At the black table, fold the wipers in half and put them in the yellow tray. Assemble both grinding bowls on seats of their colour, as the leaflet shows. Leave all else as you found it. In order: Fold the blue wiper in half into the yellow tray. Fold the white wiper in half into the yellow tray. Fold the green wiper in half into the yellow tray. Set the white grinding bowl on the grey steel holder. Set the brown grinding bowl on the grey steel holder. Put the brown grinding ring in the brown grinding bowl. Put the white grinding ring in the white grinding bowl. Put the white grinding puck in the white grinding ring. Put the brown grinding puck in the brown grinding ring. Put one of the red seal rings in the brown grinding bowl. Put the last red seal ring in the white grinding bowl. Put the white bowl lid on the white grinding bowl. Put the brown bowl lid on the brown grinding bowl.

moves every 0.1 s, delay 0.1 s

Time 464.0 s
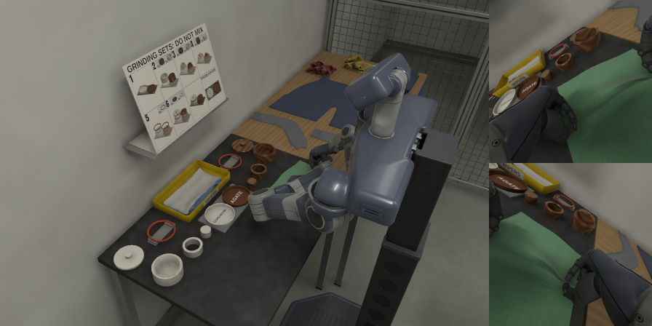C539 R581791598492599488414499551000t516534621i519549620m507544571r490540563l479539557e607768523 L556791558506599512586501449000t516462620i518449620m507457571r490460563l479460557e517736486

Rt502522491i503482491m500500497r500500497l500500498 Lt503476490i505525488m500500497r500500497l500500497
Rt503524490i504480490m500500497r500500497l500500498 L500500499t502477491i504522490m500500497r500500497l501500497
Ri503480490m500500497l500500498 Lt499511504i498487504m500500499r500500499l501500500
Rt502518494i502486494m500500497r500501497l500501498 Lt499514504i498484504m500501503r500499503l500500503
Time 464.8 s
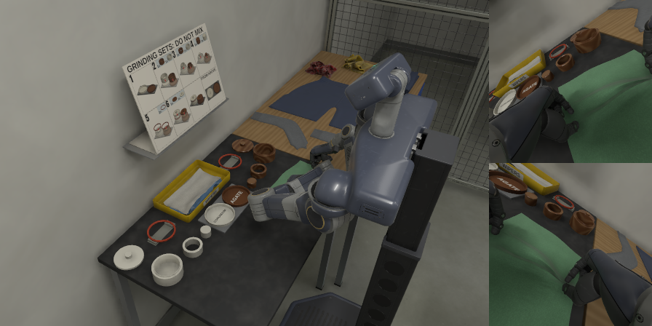C539 R581790598492599489414499552000t515533623i517549623m507544564r490541557l479541552e607768523 L556791558506599512586501449006t515468624i516436625m506457573r490459565l479461559e517736486

Rt500507499i500497500m500501500r500502499 L501500498t499513501i499491501r500500501
Ri500496499 L501498498t499522500i499481500
Rt501507498i501495498 L501496499501500500500t499527499i499475499
Rt501508498i501494498 L501495499t500517498i500483498
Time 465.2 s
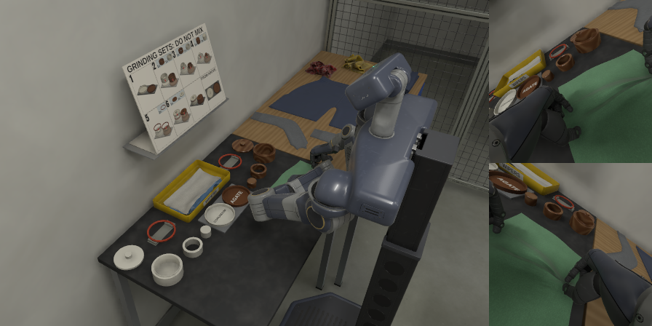C539 R581790598492599489414499552000t515534624i517549624m507545563r490543556l478542551e607768523 L556790557506599512586501449026t515482625i515426626m506456574r490459566l479461560e517736486

L500496499t500501500i500497500
Rm500500499 Lt500493501i500505501
Rt501509498i501494498 Li500505501
hold
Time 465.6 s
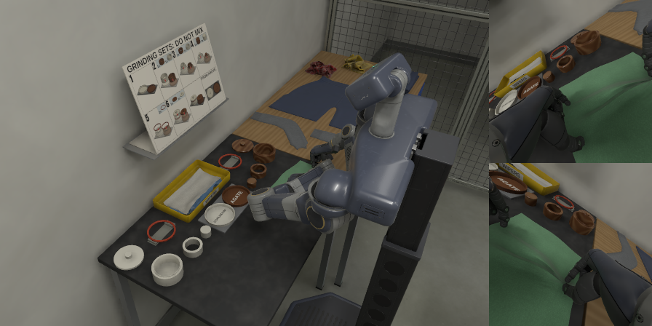C539 R581790598492599489414499552000t515534624i517549624m507545563r490543556l478542551e607768523 L556789557506599513586501449045t515494624i514413625m506456574r490459566l479461560e517736486

hold
Ri501493498
Rt501510497 Lt500499500
hold
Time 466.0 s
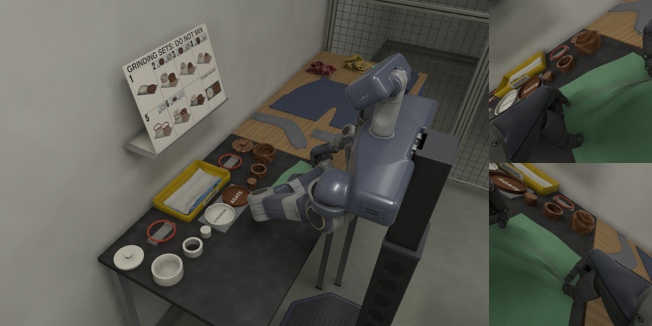C539 R581790598492599489414499552000t515534624i517549624m507545562r490543556l478542551e607768523 L556789557506599513586501449041t515491624i515415626m506456574r490459566l479461560e517736486

Rt501511497i501493497
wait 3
L501501499
L501502499
L500502499
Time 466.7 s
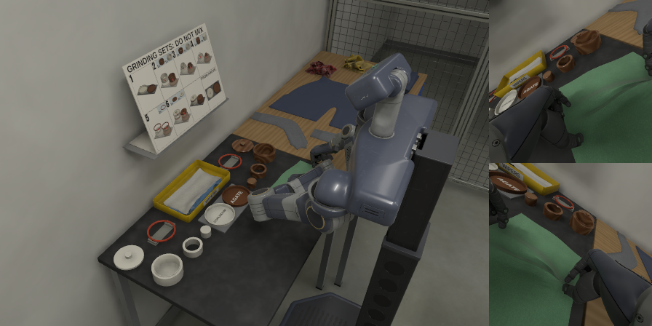C539 R581790598492599489414499552000t515534624i517549624m507545562r490543556l478542551e607768523 L557789557506599513586501449040t515491624i515415626m506456574r490459566l479461560e517736486

L500502500
hold
L501500499
hold
hold
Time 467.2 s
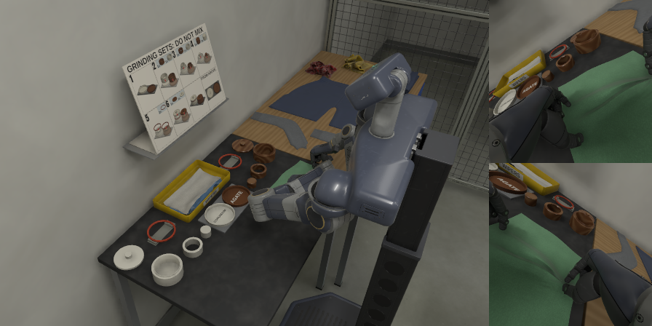C539 R581790598492599489414499552000t515534624i517549624m507545562r490543556l478542551e607768523 L557790557506599513586501449040t515491624i515415626m506456574r490459566l479461560e517736486

Lt500499500
L500501500t501495500i501505500m500500499r500500499l500500499
L500503500t501490499i501510499m500500497r500500497l501500497
L501504499t500498500i500502500m499500500r499500500l501500500
L500505500t501491500i500505500m500500499r500500499l500500499
L499504500i500503500m500500497r500500497l500499498
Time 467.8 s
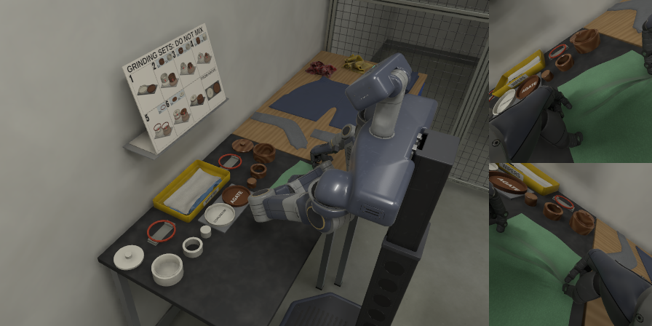C539 R581790598492599489414499552000t515534624i517549624m507545562r490543556l478542551e607768523 L557791557507599513586501449034t514488624i515422625m506456572r490460564l479461558e517736486

Lt501493500i500502500r500500497l500500498
Lr500499498l500500498
Lt501494500
Li500499500m500500501l500500501
Lt501495500r500500501
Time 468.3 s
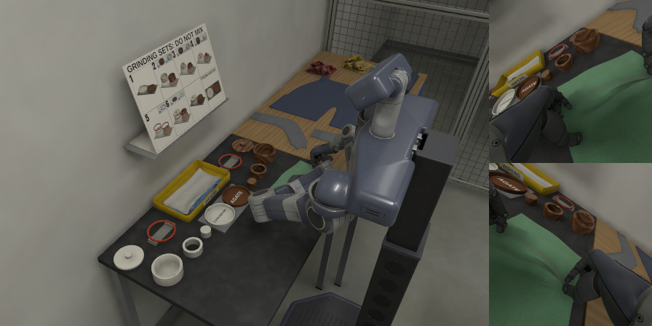C539 R581790598492599489414499552000t515534624i517549624m507545562r490543556l478542551e607768523 L557791558507599513586500448034t514488624i515423625m506456570r490459562l478461556e517736486

Lm500500502r500501502
Ll501500501
hold
Lt501496500m500500501r500500501l500500501
Lt501494500i500501500l500500501
Lt501489499i500505499m500500499r500500499l500500499
Lt502486499i501508499m500500497r500500497l501500498
Lt502485499m500500497
Lt502485498i501505499m500500497r500500497l501499498
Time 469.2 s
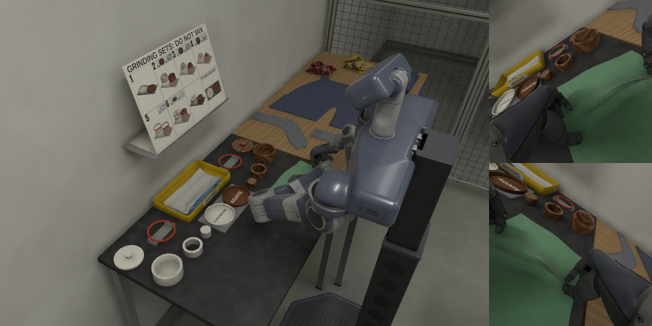C539 R581790598492599489414499552000t515534624i517549624m507545562r490543556l478542551e607768523 L557791557507599512586500448030t514487624i515427625m506456571r490460563l479461557e517736486

Lt501485498i500504499m500500497r500500497l500499498
Lm500500497l500500498
Lt501486499i500503500m500500497r500499497l500500498
Lt501486499m500500497l500499498
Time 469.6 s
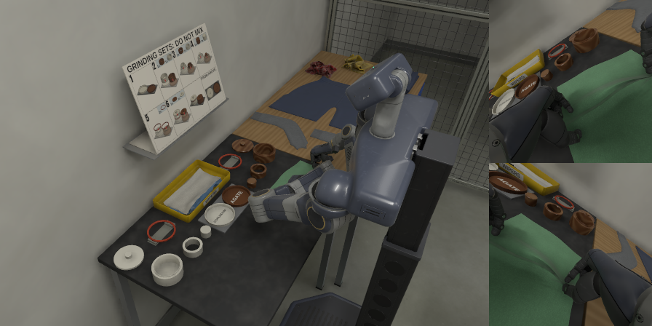C539 R581790598492599489414499552000t515534624i517549624m507545562r490543556l478542551e607768523 L557791557508599512586500448023t514483624i516433624m506456567r490460559l479460554e517736486

Li500502500l500499498
Lt501485498i500502500m500499498r499499498
Li500502500r499499499
L496503501500499502500t501491499i500496501m500500502r500500501l500500501
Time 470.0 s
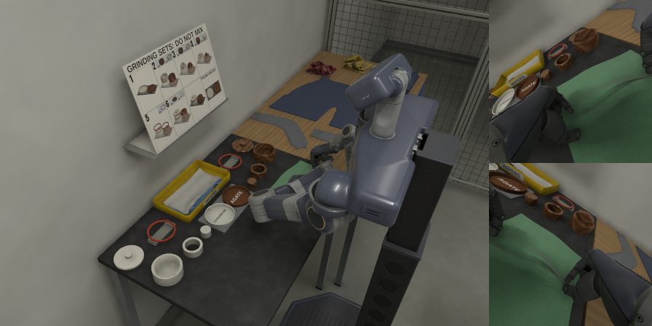C539 R581790598492599489414499552000t515534624i517549624m507545562r490543556l478542551e607768523 L558791557508599512586500448020t514481624i516436624m506456563r490458557l478459552e517736486

L494502502500499501500t501502500i499486502m500501507r500501504l501502503
L494501502t500510500i499481501r500501508l500501504
L495500501499499500500t500510500i499485501m500500506l500501503
L496499500t500509500i499488500m500500505r500500504l500500502
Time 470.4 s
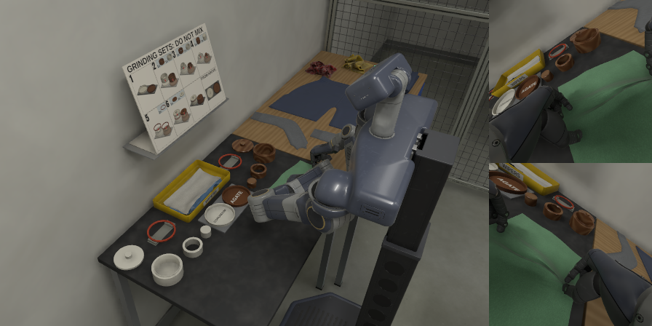C539 R581790598492599489414499552000t515534624i517549624m507545562r490543556l478542551e607768523 L556791558508599512586500449031t515486624i515423625m506456570r490460563l478460555e517736486

L497498500t500505500i499491500m500500504r500500502l500500502
L498498500500500500500t501501500i500493499
Lt500499500l500500502
Lr500500501
